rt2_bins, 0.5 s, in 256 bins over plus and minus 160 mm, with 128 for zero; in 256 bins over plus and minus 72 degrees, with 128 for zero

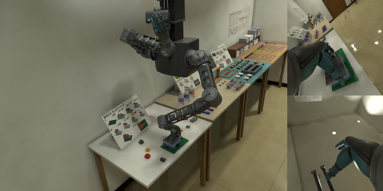R 396 159 1701, 11 -41 91, 63 73 25, 96, tips 15 -12 123, 21 106 124, 4 106 125, -13 107 122. L 322 209 856, -1 -2 -100, 100 0 -1, 81, tips 15 12 123, 18 -106 124, 5 -61 110, -10 -41 65. Base. Camera 1350 999 1862, -62 -64 -44, -68 73 -11

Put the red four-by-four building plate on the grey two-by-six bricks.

0 128 128 128 128 128 128 0 128 128 128 128 128 128 128 128 128 128 128 128 128 128 128 128 128 128 65 128 128 128 127 129 128 129 129 118 128 129 129 128 128 128
